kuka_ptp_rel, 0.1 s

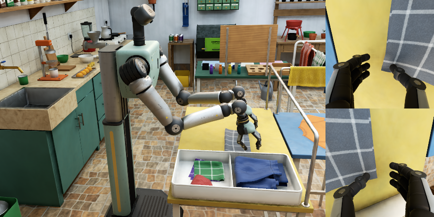R joints 28 -3 -21 80 35 -91 -13, 667 -124 38, 32 -1 -95, 95 -1 32, 46, tips 0 -33 145, 23 31 147, 0 31 147, -23 31 147. L joints 30 -5 -21 78 37 -90 -16, 672 111 38, 32 0 -95, -95 0 -32, 46, tips 0 33 145, 23 -31 147, 0 -31 146, -23 -31 147. Torso joints 754. Base. Camera 484 -1654 869, -17 91 -37, 98 17 -4

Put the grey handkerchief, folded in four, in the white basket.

R: PTP_REL {A1 -0.11, A2 -0.07, A3 0.15, A4 0.13, A5 -0.04, A6 0.19, A7 -0.07}
R: GRIP(46.5)
L: PTP_REL {A1 -0.10, A2 -0.09, A3 0.14, A4 0.05, A5 -0.06, A6 0.38, A7 -0.06}
L: GRIP(46.6)
